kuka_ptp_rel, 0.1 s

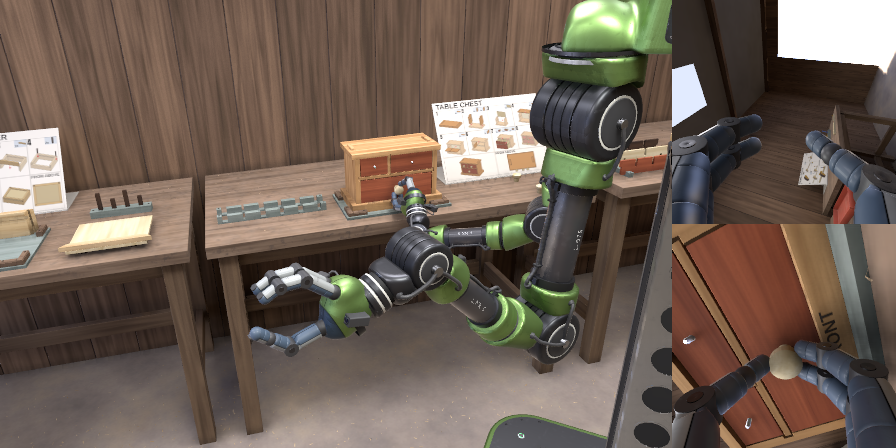R joints -5 7 72 -132 -80 -45, 623 -367 877, 66 -75 0, 22 20 -95, 21, tips 0 -20 145, 12 18 146, -12 19 147. L joints 55 0 135 1 -71 0, 390 664 1114, 56 79 25, 15 21 -97, 40, tips 0 29 145, 12 -28 147, -12 -28 147. Torso joints 540. Base. Camera 28 1109 1489, 45 -79 -41, -88 -47 -5

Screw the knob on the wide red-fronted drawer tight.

R: PTP_REL {A1 -0.62, A2 0.80, A3 0.63, A4 6.34, A5 -2.98, A6 7.04}
R: GRIP(6.5)
